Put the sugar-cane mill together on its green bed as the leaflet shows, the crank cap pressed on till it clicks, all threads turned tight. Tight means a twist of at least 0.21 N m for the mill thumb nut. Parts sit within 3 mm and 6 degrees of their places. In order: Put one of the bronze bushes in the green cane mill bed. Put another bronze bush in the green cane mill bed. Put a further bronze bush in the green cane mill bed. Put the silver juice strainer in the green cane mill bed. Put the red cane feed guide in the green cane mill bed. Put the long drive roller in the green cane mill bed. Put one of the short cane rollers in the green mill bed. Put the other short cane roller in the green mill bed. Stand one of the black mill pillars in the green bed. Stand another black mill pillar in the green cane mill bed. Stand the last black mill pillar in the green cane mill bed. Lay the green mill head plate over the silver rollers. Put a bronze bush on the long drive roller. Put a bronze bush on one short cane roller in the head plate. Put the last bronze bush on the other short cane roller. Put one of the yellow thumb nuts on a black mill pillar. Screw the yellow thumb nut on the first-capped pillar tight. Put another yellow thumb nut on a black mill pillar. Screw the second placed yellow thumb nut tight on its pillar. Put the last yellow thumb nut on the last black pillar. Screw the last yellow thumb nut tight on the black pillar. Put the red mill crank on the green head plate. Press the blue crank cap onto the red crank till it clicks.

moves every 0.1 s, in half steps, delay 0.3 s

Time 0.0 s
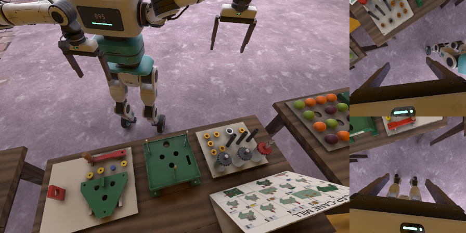C553 R412622393500600500401500514128e339564409 L565602421500600500401500515128e495547397

hold
B501500503
B504500510
B508500520
B512500530
L502502499 B516501539
R502500499 L501500502 B519501548
B522501556
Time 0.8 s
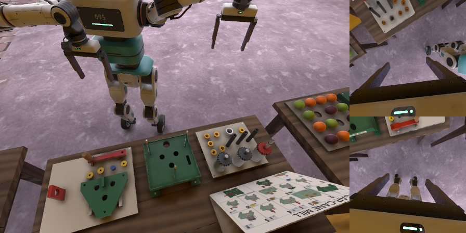C553 R417622389500600500400500509128e343564402 L568602426500600500400500509128e499547398

L501500502 B525501563
B528502568
R502500499 B529502573
B530502577
B531502579
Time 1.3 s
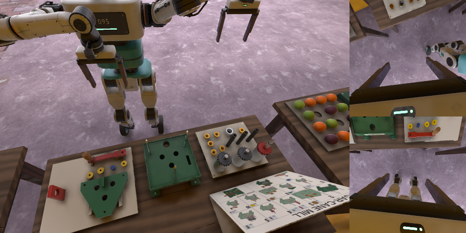C553 R437622378500600500401500487128e363564374 L577602447500600500401500487128e516546405

L501500502 B532502579
B532502579
B531503578
B530503575
B528502570
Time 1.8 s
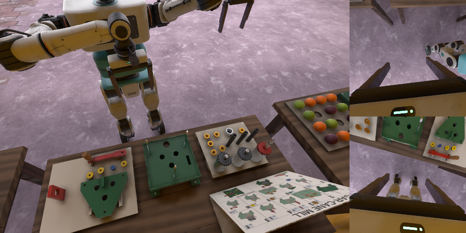C553 R469622370500600500409500458128e399564344 L581602478500600500409500458128e536546419

B525501565
B523501558
L500500500 B520501551
B517501543
B513500534
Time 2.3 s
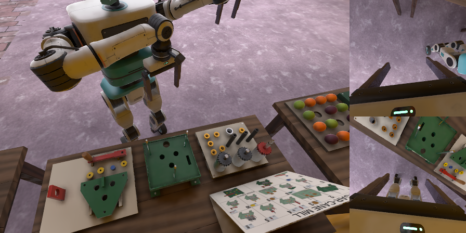C553 R499622371500600500424500435128e435564328 L577602506500600500424500435128e549546436

R497500499 L499500498 B510500524
B506500514
L501500497 B503500503
B504500490
B509500474
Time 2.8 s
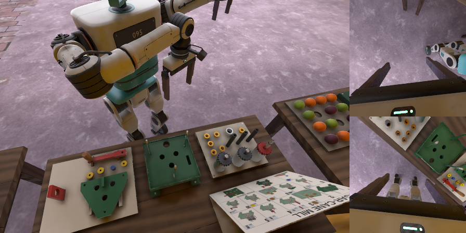C553 R509622374500600500431500428128e453564324 L574602515500600500431500428128e553547444

R499500496 L501498496 B516499459
B521499447
B525499438
L501500497 B527499432
B528498430
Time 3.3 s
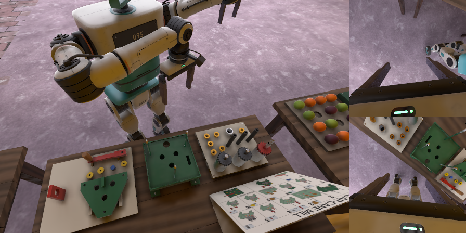C553 R505622361500600500423500436128e444564319 L587602494500600500423500436128e558547426

B526498432
B524498438
B520499447
B516499460
R501500502 L499500504 B510500474
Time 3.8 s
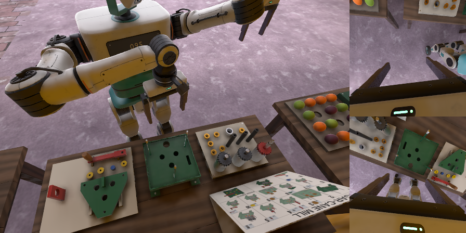C553 R493622336500600500409500458128e423564310 L606602443500600500409500458128e560547385

hold
R501500504 L500500506
hold
hold
hold
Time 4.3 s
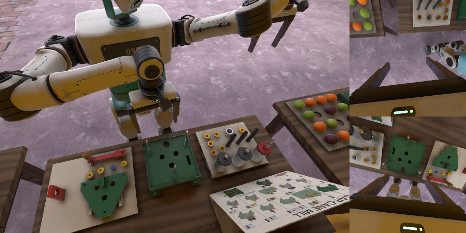C553 R488622328500600500406500465128e416564308 L609602427500600500406500465128e559547372

hold
hold
hold
L503500501
L509500508503498497500
L516498516506494494500e501496504
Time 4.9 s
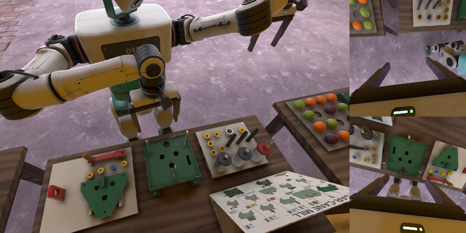C553 R488622329500600500406500465128e416564308 L609602427500600500406500465128e559547372

L524496524508490493500e501490508
L533494529511488490500e501488510
L542492539512486486500e504490511
L552488544515484482500e504488513
L562484549518482477500e505486515
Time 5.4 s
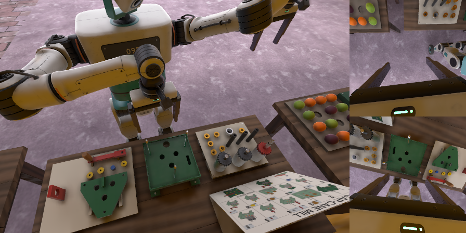C553 R488622329500600500406500465128e416564308 L614601432505600506409507459128e560545374

L572476553519480473500e505486515
L577470557517478469500e506484519
L587462560517476463500e505482522
L596450562516474457500e504482524
L601438560514474451500e504480526
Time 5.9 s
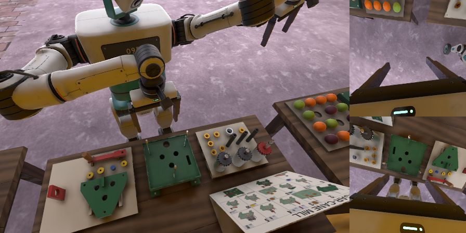C553 R488622328500600500406500465128e416564308 L634595447526593526424536446128e562541379

L604426557512474446500e504480526
L607414552508476441500e505480528
L608400547504476436500e504480532
L604386542500478429500e504480532
L598374536496482423500e505482534
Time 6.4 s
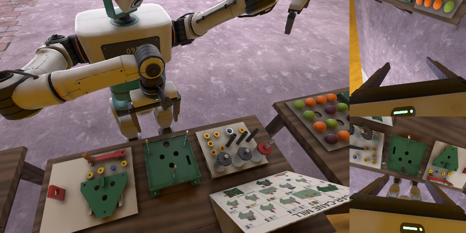C553 R488622328500600500406500465128e416564308 L659578461554572543460567437128e564536387

L590360530496486422500e503482537
L578352527496492422500e507484540
L562346530504498427500e510486545
L545346540521502436500
L531350545545502450500
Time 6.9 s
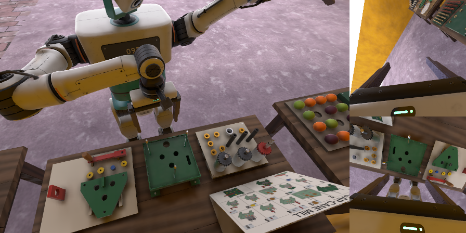C553 R488622328500600500406500465128e416564308 L685543471581526552520571433128e566532397

L518362549566496464500
L509376541582488475500e536522566
L502392527593482482500e537530568
L492404509601478486500e535534569
L484412484610472488500e532538565
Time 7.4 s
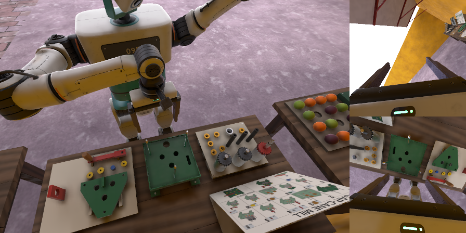C553 R488622329500600500406500465128e416564308 L692505483580468550551580469128e572533413

L483426453616466490500e529542562
L485448427617464492500e524540555
L491476408615466492500e520538548
L496504396611470492500e516538543
L502532394602474490500e513536540
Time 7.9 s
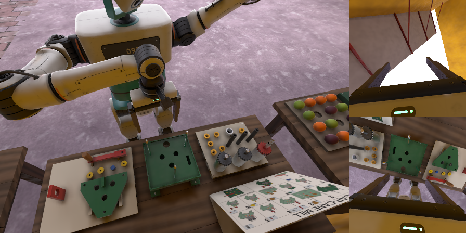C553 R488622329500600500406500465128e416564308 L689484475566426512553558561128e580543429

L504554396595480488500e510536537
L504568402587486489500e509530533
L504578415577492490500e505530528
L499580427566496489500e504526524
L499578437556498490500
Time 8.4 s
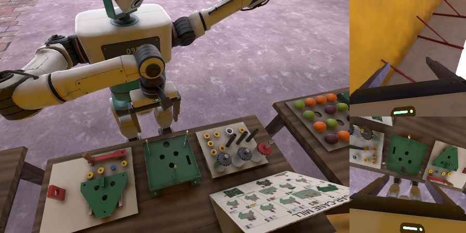C553 R488622328500600500406500465128e416564308 L690493448563434458536477590128e583552439

L497568451546500493500
L496556461536502495500
L496544474526504496500
L497528484516504499500
L498514492
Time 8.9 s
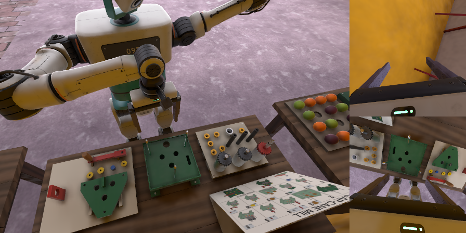C553 R488622328500600500406500465128e416564308 L689512432560457432531434569128e585557443

L499502496502500499500
hold
hold
hold
hold
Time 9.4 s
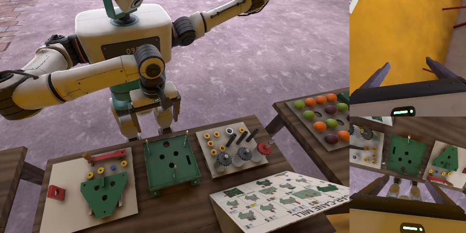C553 R488622328500600500406500465128e416564308 L689516430558462428531429563128e585559444

hold
L501504502
L502510506501498504500
L506516513504496507500
L510522518505494509500
L511530528506492511500
L512534532509488514500
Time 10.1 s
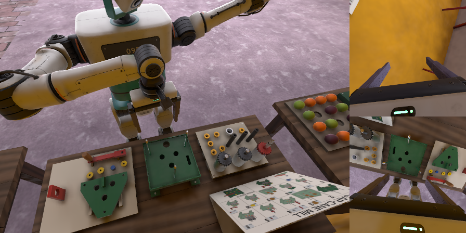C553 R488622328500600500406500465128e416564308 L690518431560464428532429562128e585558444

L510534539511486515500e504502486
L506530544513484515500e505506488
L503524554515482514500e503508489
L495512556517478513500e506504486
L486498553519476513500e507504483
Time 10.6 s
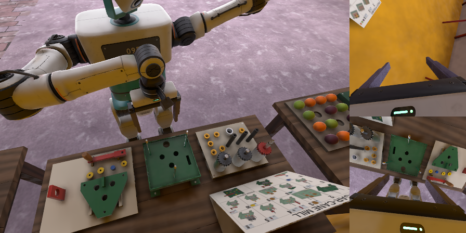C553 R488622328500600500406500465128e416564308 L692526439570477433534428560128e585558441

L479480547520476508500e505508484
L471464535523476505500e507508483
L464448518528476502500e506510481
L455430491530478496500e508512479
L449420458534482493500e507516483
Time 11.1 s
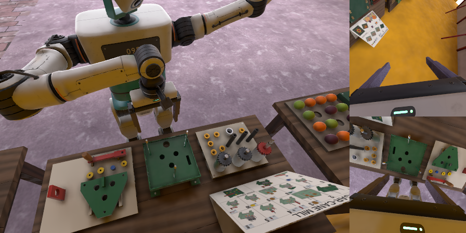C553 R488622328500600500406500465128e416564308 L689525453585496447530422554128e587560437

L443418422539488490500e506516481
L441426382542492488500e507514477
L438442341546498487500e508520479
L435470307549504488500e506524481
L433510280552510492500e506526481
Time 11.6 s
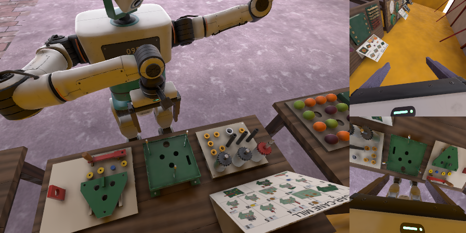C553 R488622329500600500406500465128e416564308 L675506443593507464518406530128e589564431

L430556264554516493500e507528483
L424602258560524497500e506530486
L413644263568534501500e504524480
L394672276575548503500e502514480
L371684302583564505500e500506475
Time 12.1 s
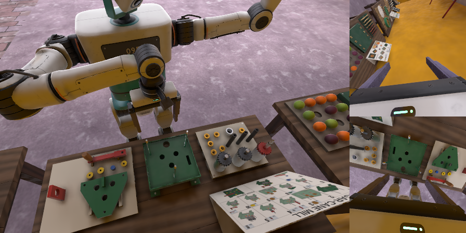C553 R488622328500600500406500465128e416564308 L656508385592516464510402481128e591571426

L356678341586574506500e499498471
L351666382582578507500e498492473
L350654420576578507500e497492472
L354644451570574507500e496490476
L362636477564570509500e496492476
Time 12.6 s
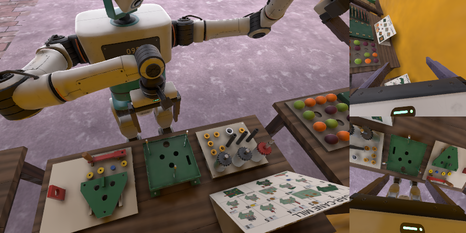C553 R488622328500600500406500465128e416564308 L624555333567553447483442420128e591573419

L370622500558568511500e495490478
L380610518555564514500e496490480
L395592532549558514500e496492480
L408578540544550513500e496492482
L419566543538544513500e496490487
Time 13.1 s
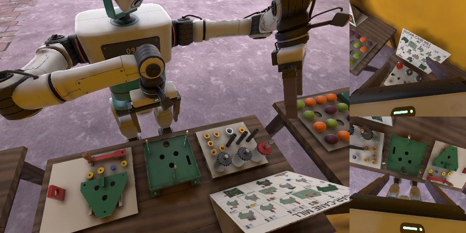C553 R488623329500600500406500465128e416564308 L586593325530587460432490428128e590571413

L432554543534538514500e496492487
L444542541530532514500e498500488
L455532538523526512500e497496490
L466524530518520509500
L477514520513514506500
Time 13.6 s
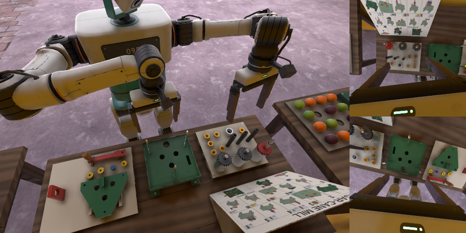C553 R488622329500600500406500465128e416564308 L563614337506599490407502464128e589569409

L487508513
L496504506503502501500
hold
hold
R487494494 L485494492500500500460
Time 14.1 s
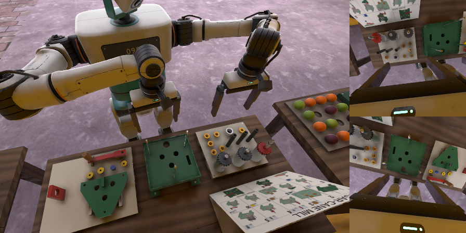C553 R488622328500600500406500465128e416564308 L557618342500600500403500475128e589569408

R470492486500502500460 L470498486500500500460
R443506474500502500460 L475536487500500500460
R421524465500502500460 L487580494e504522499
R411534459500502500460 L497602497500500500460e506528504
R407534459501502502460 L500606500500500500460
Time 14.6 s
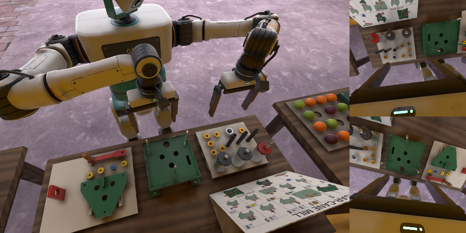C553 R484621326500600500406500466124e409565307 L553618340500600500403500475122e588569404

R406534457501502502460 L501606502498500501460
R407534459501502502460 L500606500498500501469
R407534459501502502476 L500606500
R407534459501504502500 L500606500e500532494
R408534456e411518535 L500604500e497532490
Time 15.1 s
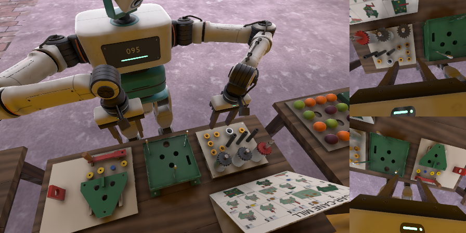C553 R459630315501600500405501468043e382573307 L552646340500600500403500475042e589579405

R407534459e415516542 L500598500e494532489
R407534459498502501500e419516547 L500578500
R409534458 L500552500
R408534456501502502500 L500526500
R407534459501504502500
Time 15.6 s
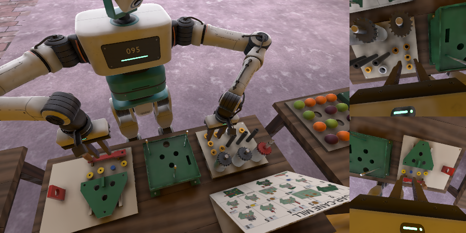C553 R434640304500600500405501470030e357578318 L552674340500600501403500475042e588588402

R407534459
R407534459498502501500
R408534456498502501500
R408534456498504501500
R409534458
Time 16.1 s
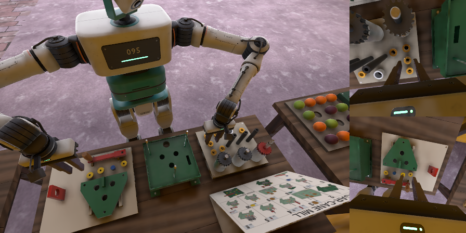C553 R408649292500600500404501472030e342583331 L552679340500600500403500475042e588590402

R414534461501502502500
R441536473
R470536486498502501500
R490522495
R497506499
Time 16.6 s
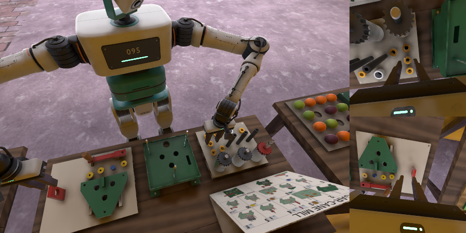C553 R383660281501600501403501474030e337585338 L552679340500600500403500475042e588590402

hold
hold
hold
L500514500
L500528500
L501534502
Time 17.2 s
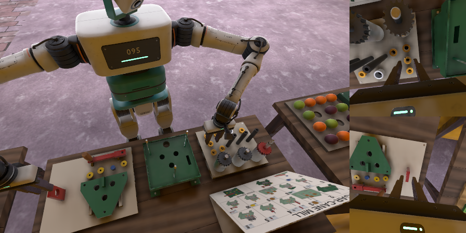C553 R382663280500600500403500475030e336585339 L552679340500600500403500475042e588590402

L500530500
L500518500
hold
hold
L500500500500498500460
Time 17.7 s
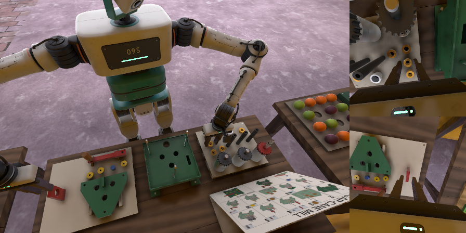C553 R382663280500600500403500475030e336585339 L552686340500600500403500475042e588593401

L500500500500498500460
L500500500500500500460
L500500500500502500461
hold
hold
hold
